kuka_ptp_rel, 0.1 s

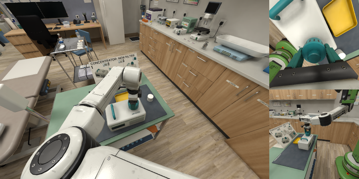R joints -52 76 98 94 -75 -84 76, 797 13 169, 0 0 -100, 87 -49 0, 68. Torso joints 535. Camera 512 158 655, 59 -32 -74, -47 -88 0

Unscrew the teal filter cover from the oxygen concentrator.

PTP_REL {A1 -0.18, A2 -0.96, A3 -1.01, A4 0.03, A5 0.82, A6 -1.05, A7 -11.51}
GRIP(58.4)
